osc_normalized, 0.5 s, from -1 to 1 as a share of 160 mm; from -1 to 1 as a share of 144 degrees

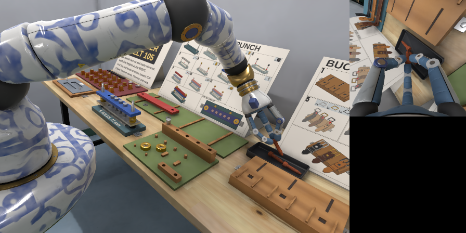R 642 -278 76, 1 -70 -71, 5 71 -70, 10, tips 0 -12 146, 11 6 147, -13 7 147. Base. Camera 29 -448 386, 66 61 -44, 72 -69 10

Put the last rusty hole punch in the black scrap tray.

[-0.006, 0.011, -0.207, 0.000, 0.000, 0.000, 1.00, 0.000, 0.000, 0.000, 0.000, 0.000, 0.000, 0.000, 0.000, 0.000, 0.000, 0.000, 0.000]
